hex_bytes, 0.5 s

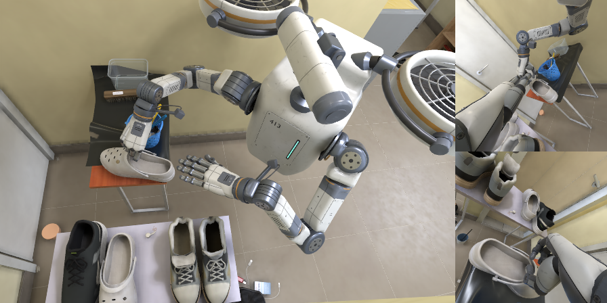R -193 804 453, -17 98 4, -23 0 -97, 4, tips 17 33 110, 18 59 112, 6 44 68, -10 41 61, -21 40 55. L 40 743 327, -29 95 13, 81 32 -50, 29, tips 55 -104 74, 27 -143 97, 4 -153 102, -18 -145 98, -40 -124 85. Camera 931, 11 85 51, 99 -13 0

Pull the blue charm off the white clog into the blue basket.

4747454E78038729689327F676C8177F08908187FE7FF8478017FA8267F97FF813800800800800800800B1B800800800800800800800800800800800800800800800
